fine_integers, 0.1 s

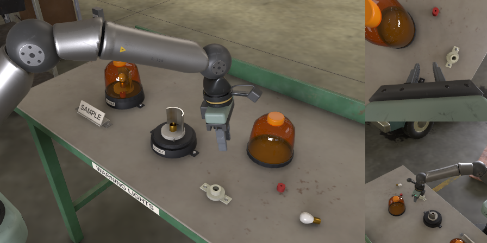R 561 -395 90, 6 -15 -99, -91 -40 0, 34. Camera -7 -753 662, 60 52 -61, 65 -76 -2
56108,-39528,9003,25498,-16613,2016,3366

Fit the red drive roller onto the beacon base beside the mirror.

56553,-44562,7889,26452,-14572,2952,3366
